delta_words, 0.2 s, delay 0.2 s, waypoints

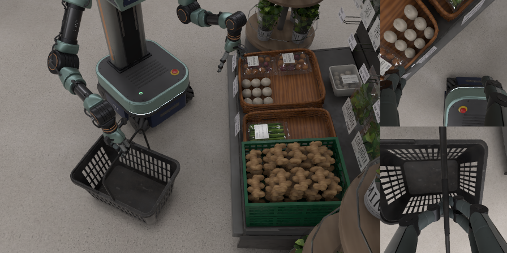R -273 1156 741, 15 99 -8, 88 -17 -44, 0, tips 0 -2 143, 12 5 145, -12 5 145. L 200 1113 1233, 0 100 0, -74 0 -67, 126, tips 0 75 145, 12 -74 147, -12 -74 147. Camera 1556, 0 80 60, 100 0 0

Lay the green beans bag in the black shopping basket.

R up 38 tipaway 0 open 1t500518489i500485492m500485492 L right 0 tipaway 0
